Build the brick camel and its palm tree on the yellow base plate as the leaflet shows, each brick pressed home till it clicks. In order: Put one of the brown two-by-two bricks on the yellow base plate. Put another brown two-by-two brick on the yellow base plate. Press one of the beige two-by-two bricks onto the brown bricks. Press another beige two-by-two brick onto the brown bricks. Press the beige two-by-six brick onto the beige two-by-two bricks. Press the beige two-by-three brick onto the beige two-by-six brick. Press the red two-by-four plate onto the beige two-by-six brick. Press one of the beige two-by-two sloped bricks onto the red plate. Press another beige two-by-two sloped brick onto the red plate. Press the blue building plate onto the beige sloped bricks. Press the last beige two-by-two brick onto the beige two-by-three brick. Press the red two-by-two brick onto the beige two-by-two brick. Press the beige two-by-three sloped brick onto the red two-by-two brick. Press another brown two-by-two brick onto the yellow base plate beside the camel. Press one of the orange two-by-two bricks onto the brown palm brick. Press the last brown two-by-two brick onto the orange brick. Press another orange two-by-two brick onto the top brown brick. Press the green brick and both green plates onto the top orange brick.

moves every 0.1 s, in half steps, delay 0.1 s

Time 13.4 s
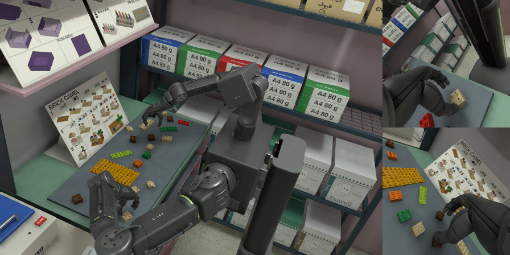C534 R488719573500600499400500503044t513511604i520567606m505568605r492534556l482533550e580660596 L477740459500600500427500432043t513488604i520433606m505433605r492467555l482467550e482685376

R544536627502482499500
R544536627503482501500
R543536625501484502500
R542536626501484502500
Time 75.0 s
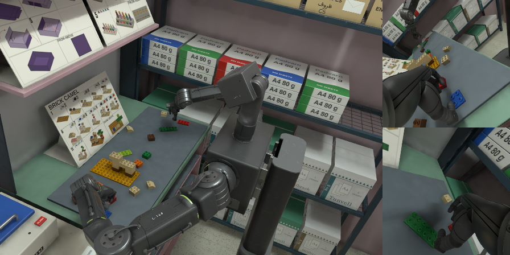C534 R510736618499600500468500595026t513513591i513566591m505536562r492534556l482532550e592671597 L457742461500600500461500408026t513487591i513434591m505464562r491466555l483467550e481685378

R556514546501550497500
R557514548502550499500
R555516545502548499500
R548520535502538499500
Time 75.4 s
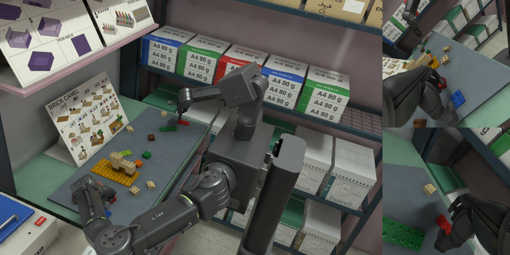C534 R521739628500600500501500600026t513513591i513566591m505536562r492534556l482532550e594672596 L457742461500600500461500408026t513487591i513434591m505464562r491466555l483467550e481685378

R534522524500528500500
R520518514500516500500
hold
hold
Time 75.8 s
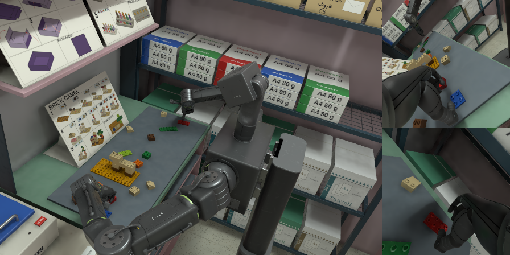C534 R526742632500600500516500599026t513513591i513566591m505536562r492534556l482532550e594672596 L457742461500600500461500408026t513487591i513434591m505464562r491466555l483467550e481685378

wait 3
R501498497
R500498496
hold
hold
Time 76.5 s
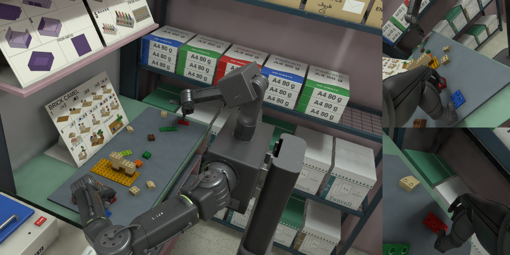C534 R526742632500600500517500599026t513513591i513566591m505536562r492534556l482532550e593672596 L457742461500600500461500408026t513487591i513434591m505464562r491466555l483467550e481685378

hold
R503516501500504500500
R505534504500508500500
R505544504
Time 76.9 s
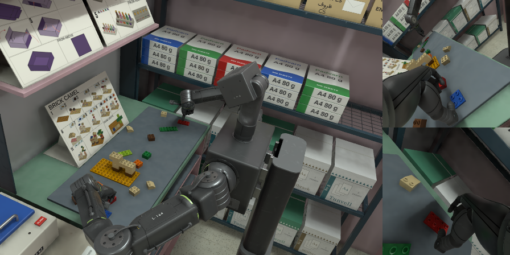C534 R526744632500600500518500598026t513513591i513566591m505536562r492534556l482532550e593672596 L457742461500600500461500408026t513487591i513434591m505464562r491466555l483467550e481685378

R503544501
R502536499
R502528496
R503520498
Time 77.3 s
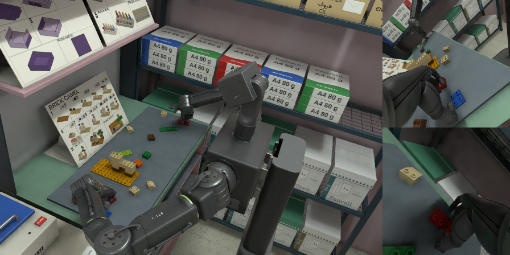C534 R526751633500600500520500598026t513513591i513566591m505536562r492534556l482532550e590674597 L457742461500600500461500408026t513487591i513434591m505464562r491466555l483467550e481685378

R502512499
hold
hold
hold
Rt501505500i501495501
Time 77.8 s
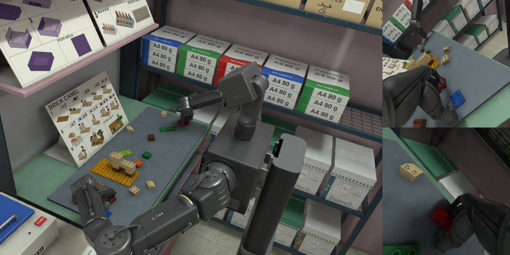C534 R527753633500600500520500598026t513513590i513566591m505536562r492534556l482532550e589675597 L457742461500600500461500408026t513487591i513434591m505464562r491466555l483467550e481685378

hold
hold
R501502497i500495500
Ri500495500
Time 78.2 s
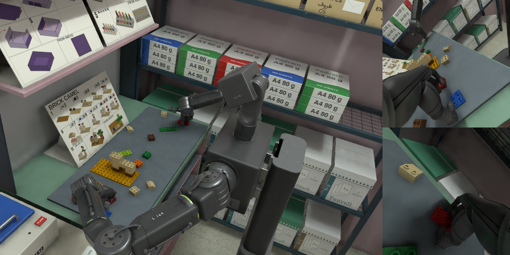C534 R527753633500600500520500598020t514517591i514563592m505536562r492534556l482532550e589675597 L457742461500600500461500408026t513487591i513434591m505464562r491466555l483467550e481685378

Rt500501500i500495500
Rt500503500
Rt500500499i500498500
Rt500502499i501497499m500500498r500500498l500501499
Rm500500497l500500498
R501498497i500496500r500500497
